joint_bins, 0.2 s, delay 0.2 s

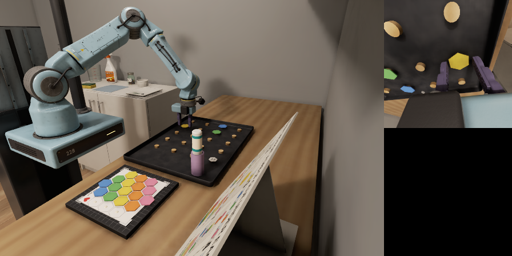R joints -75 57 -41 104 44 49 79, 409 380 806, 0 1 -100, -100 0 0, 43. Torso joints 517. Base. Camera 883 -437 1184, -45 80 -39, 88 48 -2

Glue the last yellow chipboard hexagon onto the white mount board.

128 128 128 128 128 128 128 152 128 128 128 128
